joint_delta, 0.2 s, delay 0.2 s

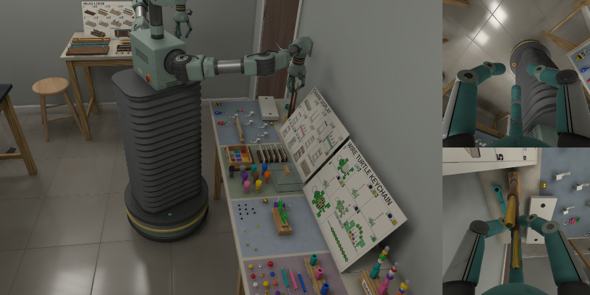R joints 102 47 -100 64 -119 112 43, 586 -411 1008, 0 0 -100, -45 89 0, 7, tips 0 -11 146, 10 6 146, -10 6 146. L joints 131 66 -102 127 -106 126 -22, 331 314 1118, 0 0 -100, 77 -64 0, 40, tips 0 28 147, 24 -14 146, -24 -14 146. Torso joints 358. Base. Camera -684 -1531 1867, 47 64 -61, 82 -57 3

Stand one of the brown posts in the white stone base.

R529493489489499528480493t500510495i487493492m514493492 L500500500500500500500501t500500500i500500500m500500500 B500500500
